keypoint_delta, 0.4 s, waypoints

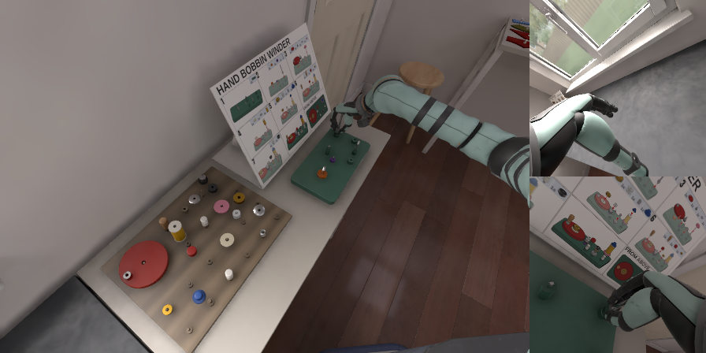R 247 561 620, 0 100 0, -63 0 78, 8, tips 13 29 104, 20 49 106, 5 50 105. L -112 294 -304, 0 100 0, 100 0 8, 81, tips 13 10 103, 18 -89 104, 3 -90 105. Base. Camera 612, 2 79 61, 100 -3 0

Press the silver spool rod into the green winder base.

R501505500495499506505499494t502521492i498488495m499489494 L500500500
